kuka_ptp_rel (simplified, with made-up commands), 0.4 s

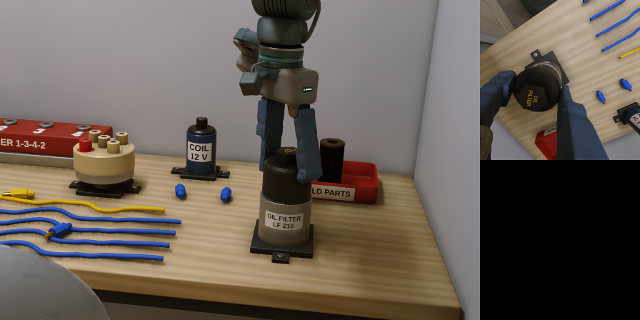R joints 21 50 84 1 47 24, 623 -224 113, -1 1 -100, 72 70 0, 71. Torso joints 254. Camera -271 -270 429, 94 10 -33, 12 -99 4

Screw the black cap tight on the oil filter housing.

PTP_REL {A1 1.76, A2 2.09, A3 -4.40, A4 0.00, A5 2.28, A6 41.25}
GRIP(61.3)
